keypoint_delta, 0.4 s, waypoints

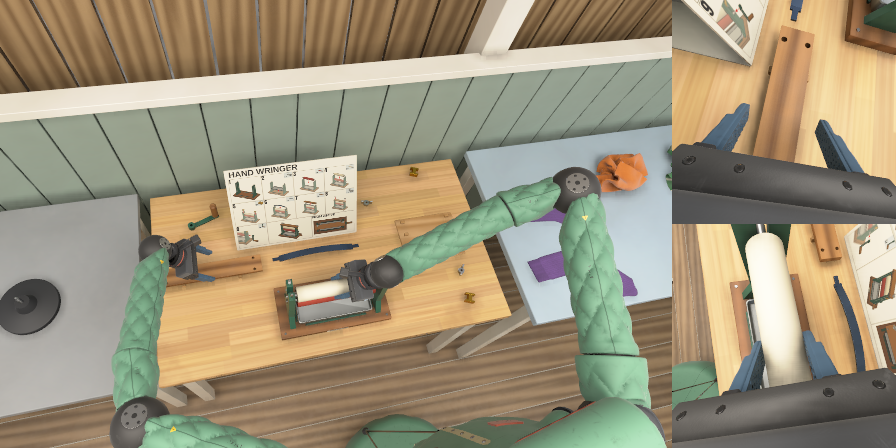R 131 1290 454, -55 83 6, -21 -21 95, 45. L -270 1396 551, 58 80 13, 21 0 -98, 82. Base. Camera 1462, 9 89 46, 100 -10 0

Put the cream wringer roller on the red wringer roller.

R500500500506505477496495523 L500500500 B500500500
